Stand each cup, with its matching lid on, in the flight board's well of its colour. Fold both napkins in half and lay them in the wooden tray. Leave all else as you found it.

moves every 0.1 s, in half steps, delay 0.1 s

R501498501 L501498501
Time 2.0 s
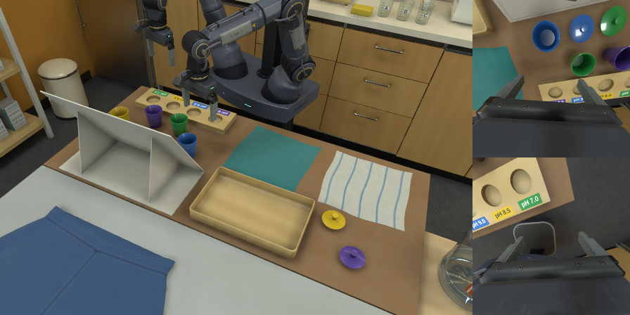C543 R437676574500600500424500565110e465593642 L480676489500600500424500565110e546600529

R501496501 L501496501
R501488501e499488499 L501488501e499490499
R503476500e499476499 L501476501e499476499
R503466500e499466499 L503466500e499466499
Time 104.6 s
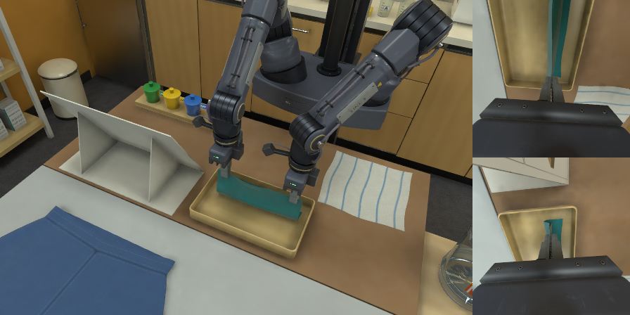C543 R502686426500600500543500590002e526571476 L548687405500600500543500590003e602578432

R481542457 L479544457
R481542457 L481542457
R482540461 L482540461
R482538465 L482536465
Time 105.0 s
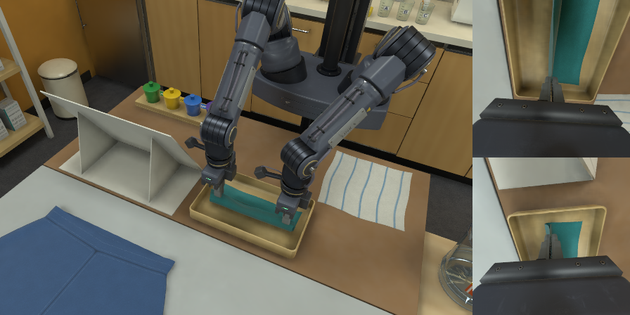C543 R497696417500600501543500590002e523584469 L544696395500600500543500590003e597590427

R488530474 L486530474
R493520485 L493520485
R497508495 L497508495
hold
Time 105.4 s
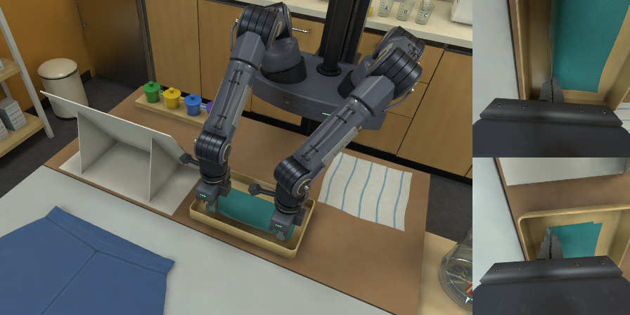C543 R494702410500600500543500590002e521593465 L541703389500600500543500590003e594599426

hold
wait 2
R500500502500500500518 L500498502500500500518
hold
hold
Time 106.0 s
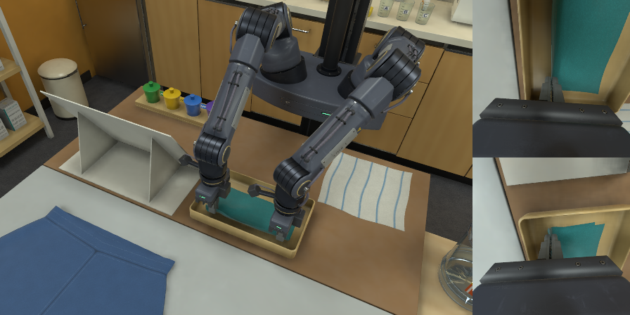C543 R494703410500600500543500590002e521594465 L540704388500600500543500590003e594600426

hold
L502500502
hold
hold
L500498502
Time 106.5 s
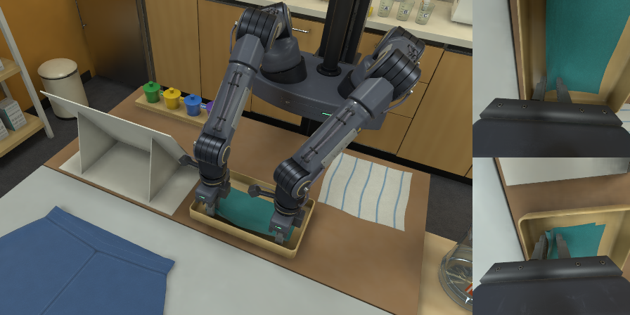C543 R494703410500600500543500590020e521594465 L541704388500600500543500590021e594600425

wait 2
R502480502 L500480502
R505464503 L505464503
R523456512 L525456511
R547456519 L547458521
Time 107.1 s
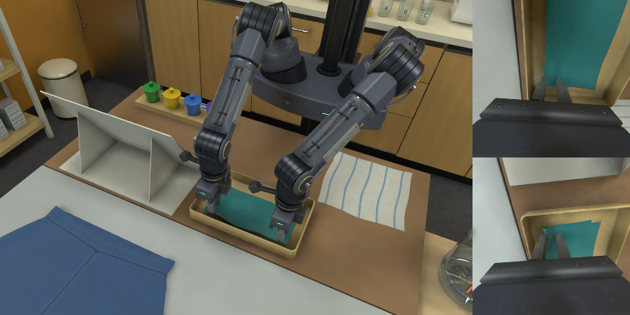C543 R495699411500600500543500590020e521591466 L541699389500600500543500590021e595597426

R571462528 L572464530500498500500
R587468537500500500503 L587468537500498500503
R592476540 L594474540
R592482538500498500508 L594480538500500498508
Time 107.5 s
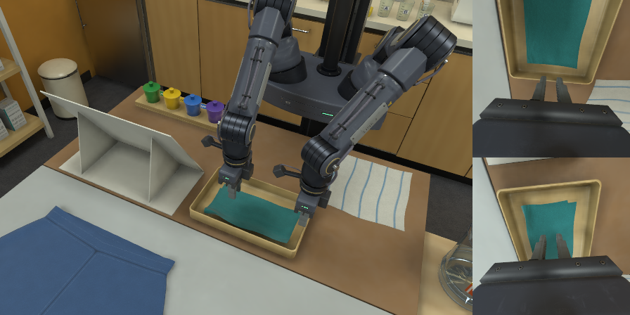C543 R511691417500600500543500590020e531579470 L557691395499600500542501591021e606583428

R594484538 L596484539
R589486537500500500503 L590486539502500500503
R579490535 L583488534
R565492529 L567490529
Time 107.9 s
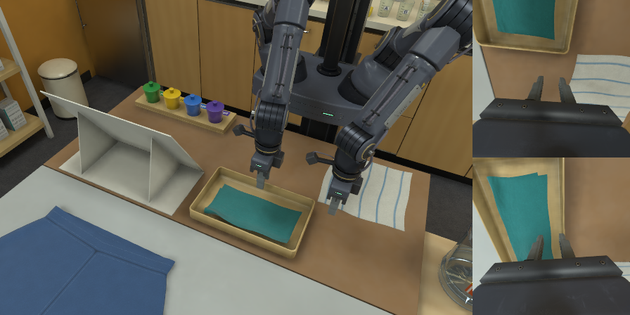C543 R531688425499600500542501591031e543571475 L578688403500600500542500591032e619571432

R554492524 L552492524500498500500
R547490521500498498507 L548490523500498500506
R557484527 L558484525
R572478532500500500504 L574478532500500498505
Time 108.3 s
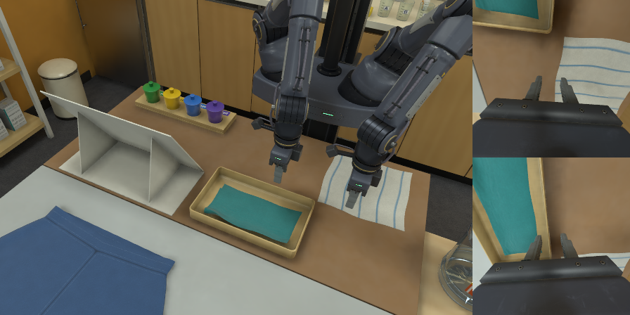C543 R545686430500600500542500591038e553566480 L592686409500600500541500591038e630564437

R585476535 L583476538
R590476539502498500504e546480535 L590476539500500500504
R592478540e547482537 L594478540
R590480539e549486539 L590480541
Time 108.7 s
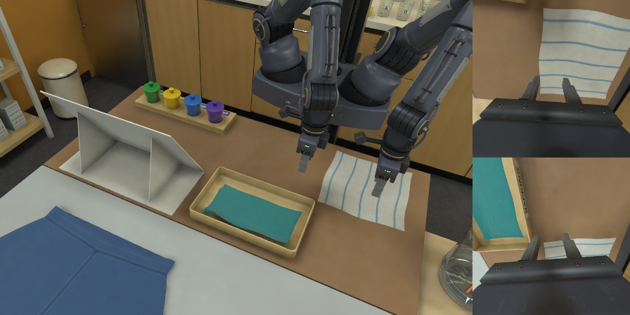C543 R565681438500600500541500591046e564562489 L612681417500600500541501591047e643557447

R587484537e549490539 L585482537
R583486536e546494535 L583486536
R568492531e536498527 L570492531
R552498524 L554498524
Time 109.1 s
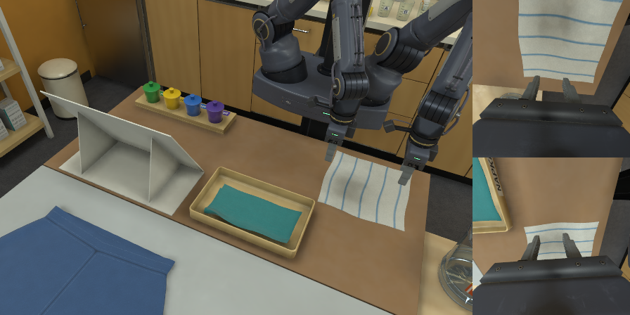C543 R581678445500600500541500591046e572560495 L628678424499600500541501591047e651553455

R536506517 L536504517
R522510510 L521508512
R509506506 L509506506
R501500504
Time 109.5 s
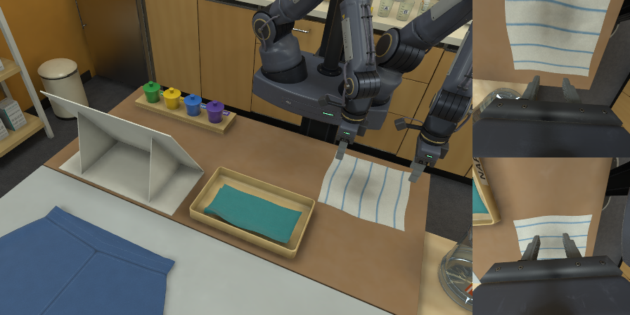C543 R588680447500600501541500591046e577561498 L635680427500600500541500591047e655552459

L498498502500498500500
L498498502
hold
hold
hold
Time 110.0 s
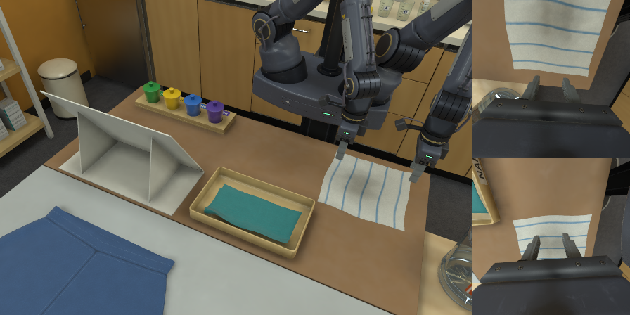C543 R588679448500600501541499591046e577561498 L636680427500600500540500591047e655552458

hold
L496498503
R499498504
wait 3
R498518502 L498518502
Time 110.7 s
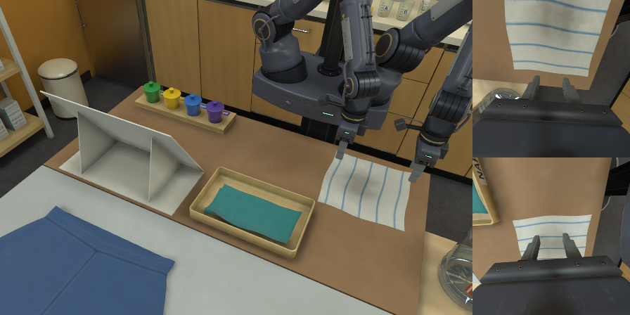C543 R588679448500600501541499591046e577561498 L635680427500600500540500591047e655552458

R499542504498500500500 L499540504
R501566504 L499564504
R501578504 L499578504500502498500
R499578504 L499576504
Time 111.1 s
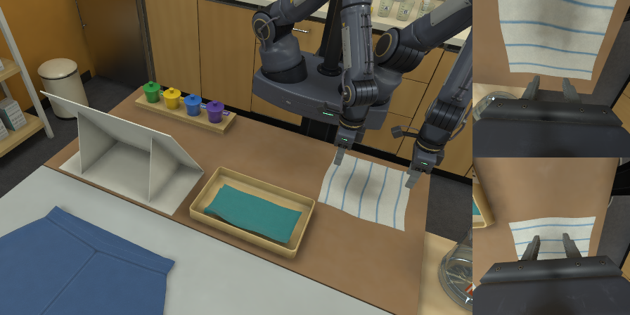C543 R589688448500600500541500591046e580566494 L635688427500600500540500591047e653557450

R499568506 L499566506
R499548504 L499546506
R501530504 L499530504
R501516504 L498516502
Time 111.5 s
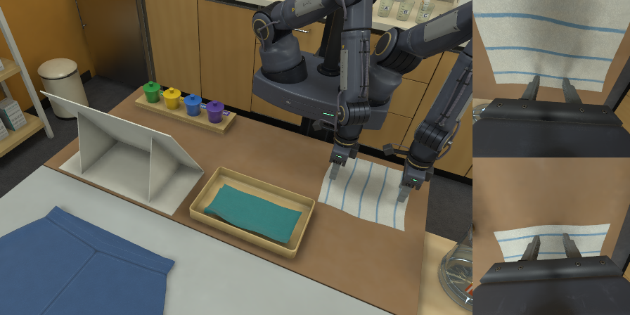C543 R589703449500600500541500591046e582576487 L635703428500600500541500591047e644567436

R498508502 L498508502
R498504502
R500502502 L498502502
R500502502
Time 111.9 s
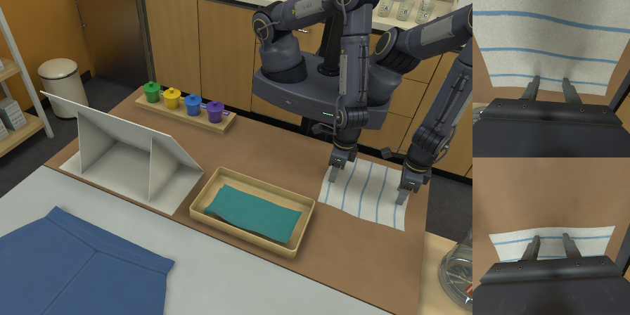C543 R589706449500600500541500591046e583578485 L635705428500600500541500591047e641569434

hold
hold
R500502502500502500490 L498502502500500500490
R500502502500502500490 L498502502500500500490
R500502502500500500490 L498504502500500500490
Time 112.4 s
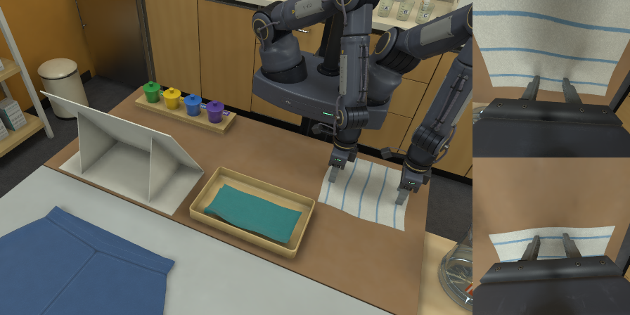C543 R589706449500600500541500591046e583578485 L635706428500600500541500591047e640569434

R498504502
R498504502500500498490 L500502502500500500490
R498504502500500500490 L500502502500500500490
R498502502500500500490 L500504502500500500490
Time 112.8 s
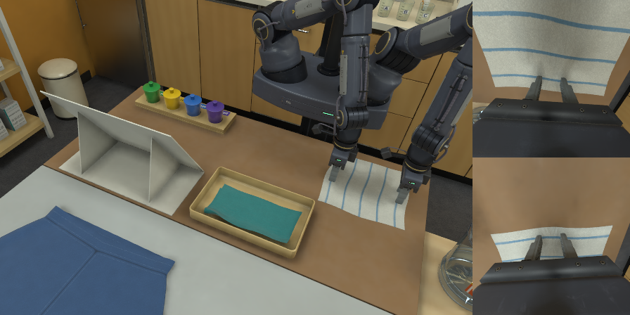C543 R589706449500600500541500591037e583578485 L635706428500600500541500591037e640569434

R498502502500500500490 L500504502500500500490
R499504504500500500490 L500502502
R499504504500500500490 L498502502500500500490
R499504504500500500491 L499502504500500500490
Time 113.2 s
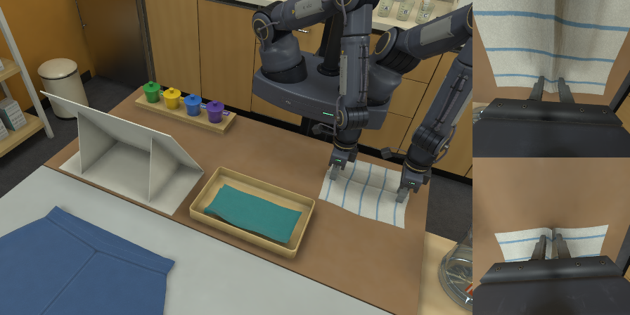C543 R589706448500600500541500591018e583578485 L635706428500600500541500591028e641569434

R499502504500500500491 L499502504500500500491
R497504505500500500495 L498504502500500500491
L498502502500500500495
L500502502500500500495
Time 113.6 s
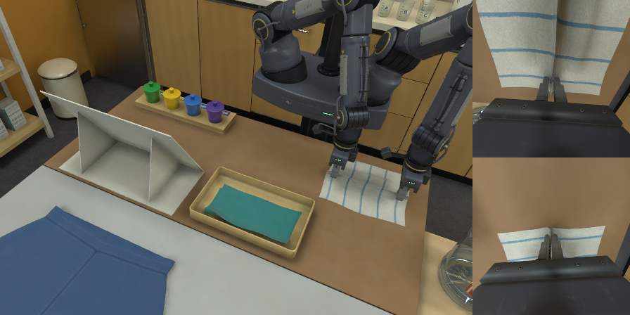C543 R589706449500600500541500591002e583578485 L635706428500600500541500591004e640569434

hold
L500504502
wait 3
L500502502
hold
hold
L498504502
hold
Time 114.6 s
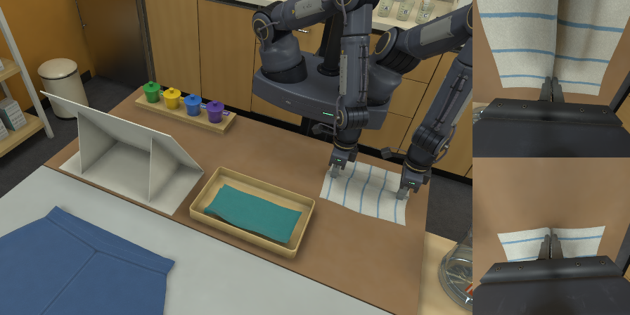C543 R589706449500600500541500591002e583578485 L635706428500600500541500591003e640569434

hold
L500502502
hold
hold
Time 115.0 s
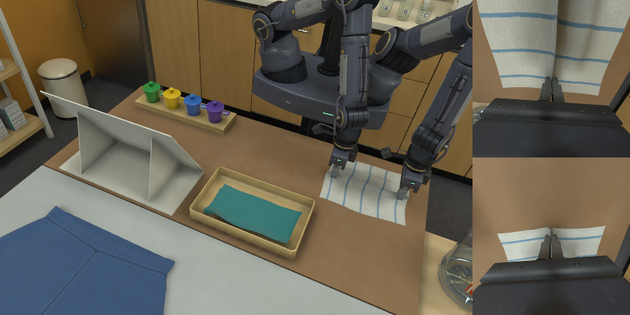C543 R589706449500600500541500591002e583578485 L635706428500600500541500591003e640569434

L500504502
hold
hold
hold
L498502502
hold
hold
L500504502
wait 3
L500502502
hold
hold
L498504502
hold
hold
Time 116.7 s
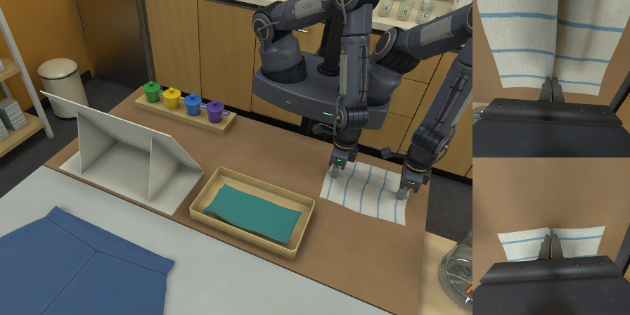C543 R589706449500600500541500591002e583578485 L635706428500600500541500591003e640569434

hold
hold
L500502502
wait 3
R495484503 L496482503
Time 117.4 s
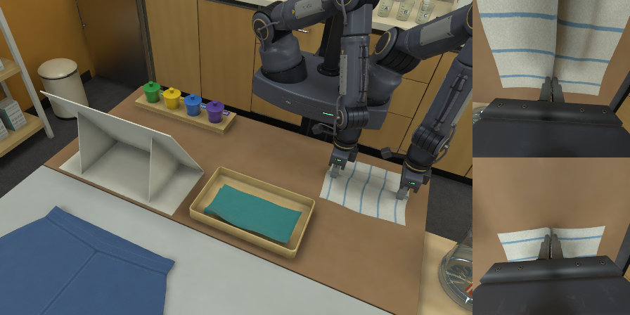C543 R589706449500600500541500591002e583578485 L635706428500600500541500591002e640569434

R488458502 L490456502
R486430501 L486430501500500500500
R484414501 L484414501
R482408500 L482408502
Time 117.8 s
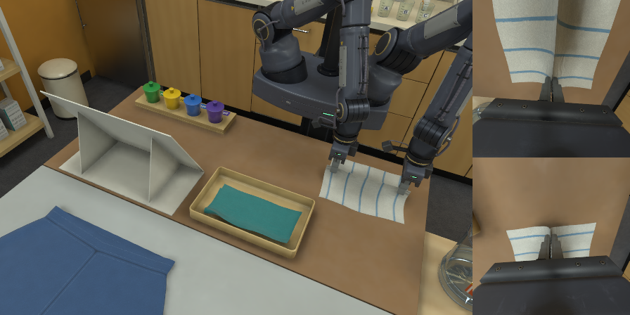C543 R587697448500600500541500591002e580571489 L633697427500600500541500591002e646562441

R478408501 L478408501
R469412498 L469412498
R458414496 L458414496
R444426495 L443426493
